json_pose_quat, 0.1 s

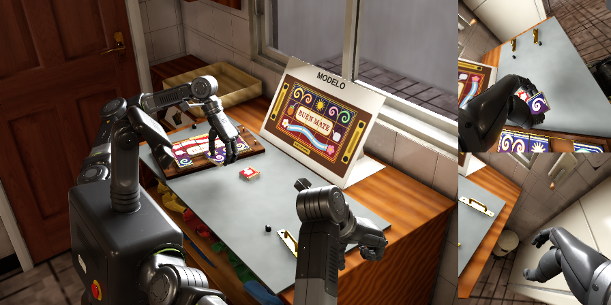R 412 -381 1035, 0 0 -100, 98 -20 0, 58, tips 15 10 125, 24 83 125, 7 83 126, -10 40 66, -22 39 60. L 452 224 965, -15 8 -99, -24 96 11, 43, tips 15 -18 124, 23 -76 125, 6 -76 125, -10 -43 56, -22 -41 51. Base. Camera -189 -882 1811, 44 72 -54, 83 -56 -7
{"right": {"position": [0.412, -0.381, 1.035], "rotation": [0.001, -0.775, -0.632, -0.002], "gripper": 0.058, "thumb": [0.015, 0.010, 0.125], "index": [0.024, 0.083, 0.125], "middle": [0.007, 0.083, 0.126], "ring": [-0.010, 0.040, 0.066], "little": [-0.022, 0.039, 0.060]}, "left": {"position": [0.452, 0.224, 0.965], "rotation": [0.071, 0.126, -0.988, -0.049], "gripper": 0.043, "thumb": [0.015, -0.018, 0.124], "index": [0.023, -0.076, 0.125], "middle": [0.006, -0.076, 0.125], "ring": [-0.010, -0.043, 0.056], "little": [-0.022, -0.041, 0.051]}, "base": [0.000, 0.000, 0.000]}

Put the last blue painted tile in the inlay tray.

{"right": {"middle": [0.007, 0.084, 0.126], "little": [-0.021, 0.039, 0.060]}, "left": {"position": [0.440, 0.283, 0.963], "rotation": [0.081, -0.011, -0.994, -0.070], "gripper": 0.029, "thumb": [0.016, -0.031, 0.122], "index": [0.023, -0.071, 0.124], "middle": [0.006, -0.069, 0.123], "ring": [-0.010, -0.042, 0.056], "little": [-0.021, -0.041, 0.052]}}
